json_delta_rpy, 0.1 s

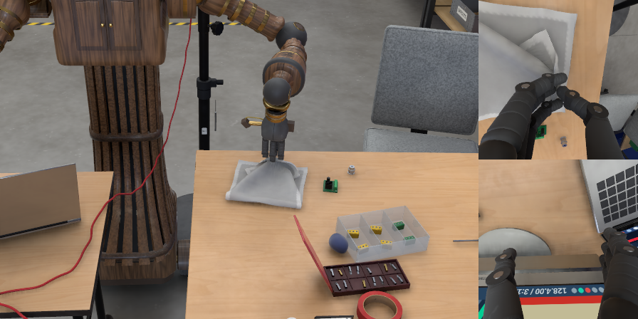R 661 -452 115, 0 0 -100, 0 100 0, 126, tips 0 -75 145, 23 74 147, 0 74 147, -23 74 147. L 363 480 67, -18 4 -98, -96 23 18, 0, tips 0 7 144, 23 3 144, 0 -11 149, -23 2 144. Camera 1901 248 1085, -83 7 -56, 7 100 3

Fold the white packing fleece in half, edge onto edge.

{"left": {"position": {"x": -2.0, "y": 1.0, "z": -7.4}, "rotation": {"roll": 0.0, "pitch": -0.7, "yaw": 0.0}}}
